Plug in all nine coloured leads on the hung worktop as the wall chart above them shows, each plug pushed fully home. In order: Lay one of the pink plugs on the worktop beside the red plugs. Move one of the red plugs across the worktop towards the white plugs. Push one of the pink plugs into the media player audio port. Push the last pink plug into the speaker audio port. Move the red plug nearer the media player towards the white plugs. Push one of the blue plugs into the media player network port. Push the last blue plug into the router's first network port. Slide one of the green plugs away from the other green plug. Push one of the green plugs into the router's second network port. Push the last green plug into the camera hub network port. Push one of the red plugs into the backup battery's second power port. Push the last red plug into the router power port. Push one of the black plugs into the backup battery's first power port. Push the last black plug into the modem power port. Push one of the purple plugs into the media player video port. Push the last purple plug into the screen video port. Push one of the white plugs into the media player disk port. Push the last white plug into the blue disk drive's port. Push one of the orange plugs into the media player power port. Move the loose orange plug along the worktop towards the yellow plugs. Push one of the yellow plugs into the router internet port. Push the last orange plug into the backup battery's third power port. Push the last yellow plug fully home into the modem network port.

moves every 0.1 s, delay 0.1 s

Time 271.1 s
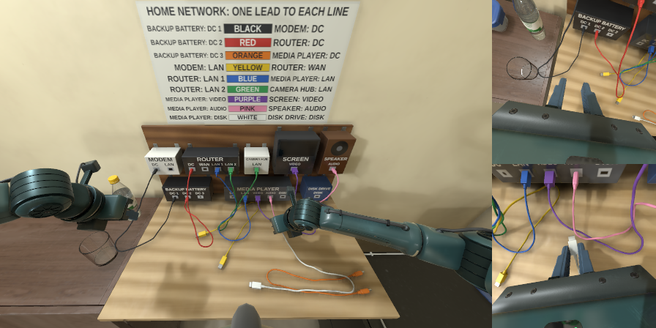C535 R531634345486587548596500528016e605576285 L421597325499587549600500501030e368541245 E500534

R520494518501516500500
R517498532500514500500
R511503543500510500500
R505507546500505500500e479499517
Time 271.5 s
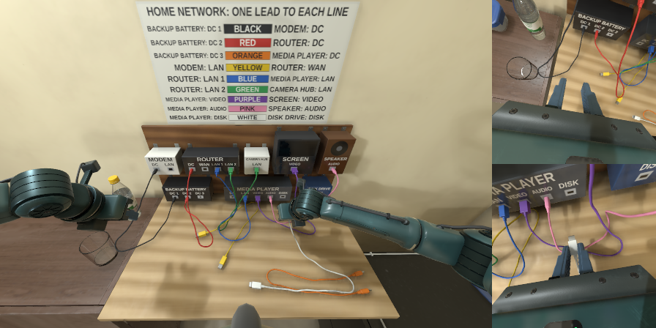C535 R539632355497586550600500506015e605576286 L421597325499587549600500501030e368541245 E500534

R502509540500502500500e479499516
R501509531501502500500e482500512
R500508521
R500506514
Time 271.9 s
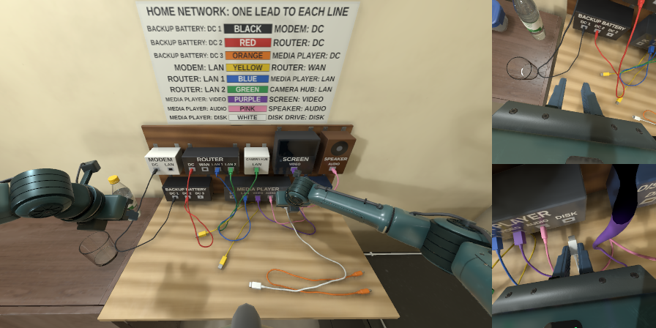C535 R540635370499586551600500501015e596576292 L421597325499587549600500501030e368541245 E500534

R500503507500500500500
hold
hold
hold
hold
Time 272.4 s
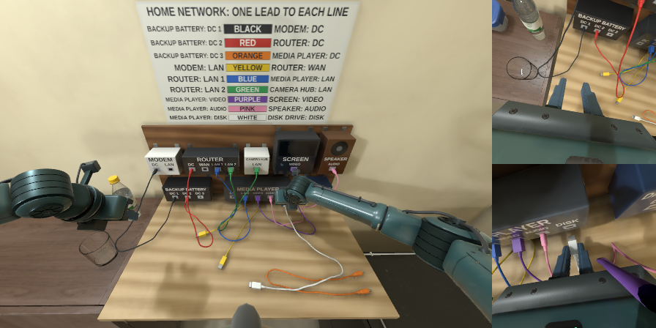C535 R540637373499586551600500501015e594576293 L421597325499587549600500501030e368541245 E500534

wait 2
R500500501
R500500503499500500500
R499500505
R499500506499500500500
R500500506499500500500
